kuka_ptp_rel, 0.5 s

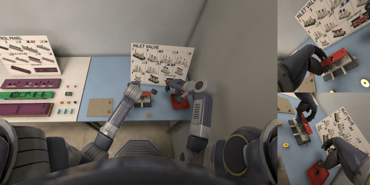R joints 20 2 -5 101 29 -78 -50, 435 -202 172, 0 1 -100, 82 58 0, 47, tips 15 15 125, 24 78 126, 7 78 125, -10 40 66, -22 39 59. L joints -63 10 32 87 -25 -65 35, 455 9 136, -1 -1 -100, -100 -1 1, 22, tips 15 -26 124, 24 -63 125, 6 -63 124, -10 -43 56, -22 -42 51. Torso joints 775. Base. Head 0 62. Camera 97 -1 817, 47 0 -88, 0 -100 0

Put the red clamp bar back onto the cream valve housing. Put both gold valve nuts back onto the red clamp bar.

R: GRIP(47.5)
L: PTP_REL {A1 0.02, A2 -0.20, A3 -0.09, A4 -1.10, A5 -0.18, A6 1.12, A7 0.67}
L: GRIP(7.6)
